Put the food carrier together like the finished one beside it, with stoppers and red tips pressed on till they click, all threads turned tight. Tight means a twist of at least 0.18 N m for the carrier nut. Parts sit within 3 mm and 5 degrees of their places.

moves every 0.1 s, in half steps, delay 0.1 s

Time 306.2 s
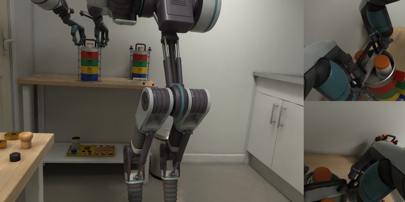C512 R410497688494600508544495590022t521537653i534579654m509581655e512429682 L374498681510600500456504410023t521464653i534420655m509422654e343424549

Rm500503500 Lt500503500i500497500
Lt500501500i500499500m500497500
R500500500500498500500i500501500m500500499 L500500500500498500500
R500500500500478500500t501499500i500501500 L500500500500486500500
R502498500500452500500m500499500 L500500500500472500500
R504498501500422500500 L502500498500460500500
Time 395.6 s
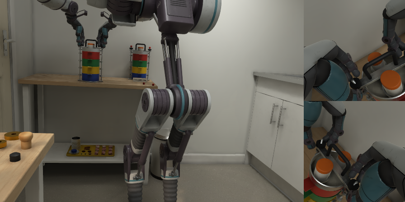C512 R414498686490599499440495580030t521533653i534583655m509583655e547427692 L376498683508600506515505401030t521467653i533417655m509417654e344421545

L500500500500496500500
R500498498500500500500
Rt501501500i500498500m500499500 Li500502499
Rt501504500i500495500m500496500 Lt501496500i500506499m500504500
Rt501506500i500494500m500495500 L502502502t501495500i500506500m500505500
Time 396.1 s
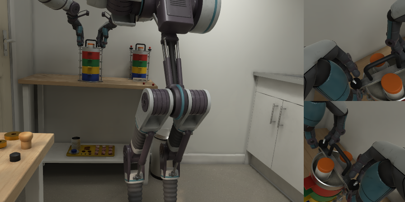C512 R414498686489599498439495579029t521533653i534582655m509582655e548427693 L376498683508600506516505401029t521467653i533418655m509417654e344421545

Rt500505500i500493500m500495500 L501502504i500501500m500505500
Rt500505500m500498500 L502502502t500496500i500498500m500505500
Rt500501499i500498499m500499499 Lt501492498i500505499m499503499
Rt501515496i499492497m500492497 Lt502476492i499513496m499510495
Rt503527490i498487495m499487494 Lt503471489i498516495m499512494
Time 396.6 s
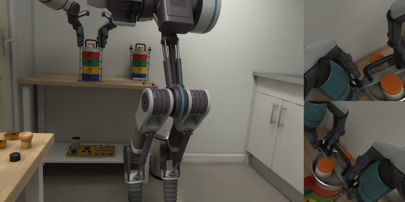C512 R414498686489599498439495579018t522538653i534576655m509579655e548427693 L376498683508600506516505401018t521461653i534423654m509424654e344421546

Rt503530489i497485495m499485494 Lt504470488i498515495m499513494
R500498500500506500500t503530489i497484495m499485494 L500498502502506500500t504468487i497515495m499514494
R500498500500516500500t503528489 L500498502502516500500t505466486i497517494m499515493
R500498500500522500500t503527490 L500498502500522500500
R500500500500524500500t503526491i497486495m500488495 L500498502500524500500t504469487i497516494e498510500
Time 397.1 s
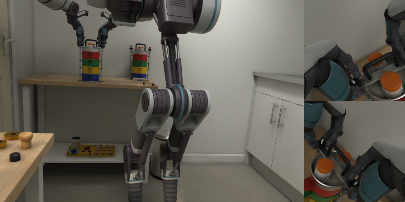C512 R414498686489599499445495583015t521540653i534575655m508577654e547427692 L376499683508600506509505401015t522459652i534423654m508425653e344421545

R502500500500526500500t504523492i497488495m500489495 L500498502500524500500t502471488i497515495m500513494
R500500500500526498500t504521493i498490496m500490496 L500498500500526500500t501473489m500512495
R500500500500526498500t505518494i498491496m500491496 L502498500500526500500t500474490i497515495m500511495
R502498500500526500500t507517495i498492498 L502498500500526500500t499475491
R502498500500520500500i498493498 L502498500500520500500t497476491i498515495m500509496
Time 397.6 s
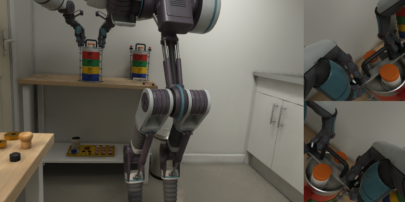C512 R413498686489599501466495594015t517540652i534573654m509578654e539426691 L376499683509600504485505401015t526459652i533422654m508426653e343424546

Rt509519495i498492498m500489496
Rt510520494i498492497 Lt495476491
Rt510519494m499490496
Rt511518495i498494497
R502500502502506500500i498494498 Lt494476491
R502500500502512500500
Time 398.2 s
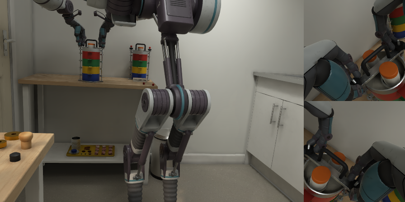C512 R413498686490599502471495596015t517539653i534573654m508578654e537426691 L376499684509600503481505402015t526459652i534422654m508426653e343424547

R502498500500514500500t512520494i498492498m500490496
Rt512521494i498492497m500489496 Lt493477491
Rt513520494
hold
R500500500500500500500 L500498500500500500500t492476491
hold
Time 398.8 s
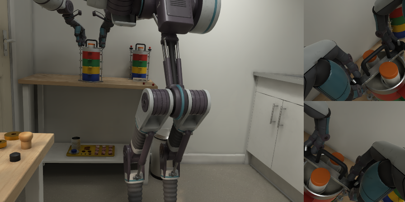C512 R414498686490599502476495597015t518539653i534573654m509578655e536426690 L376499684509600504482505402015t526459652i534422654m508426653e343424547

L500498498
Rt513520494 Lt491476491m500508497
hold
R500500500500500500500 L500500500500500500500
hold
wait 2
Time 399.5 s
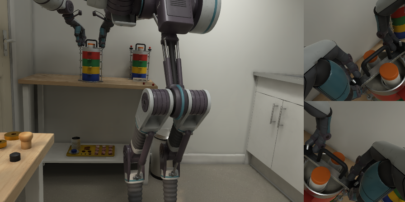C512 R414498686490599502475496597016t519539653i534573654m509577655e536426690 L376499684509599504483505402015t523459652i534422655m508425654e343424547

Rt508512497i498495498m499494497 Lt495486495i498510497m500506497
Rt501502500i500499500m500499500 Lt499498500i500502500m500501500
Rt500499500i500501500m500501500 Lt500501500i500499500m500499500
hold
Rt501500500i500501500m500501500 Lt499500500m500499500
Rt501500500i500501500m500501500 Lt499501500i500500499m500499500
Rt501497500i500505500m500505500 Lt499504500i500497500m500496500
Rt503494500i500510500m500507500 Lt499507500i499495500m501492500
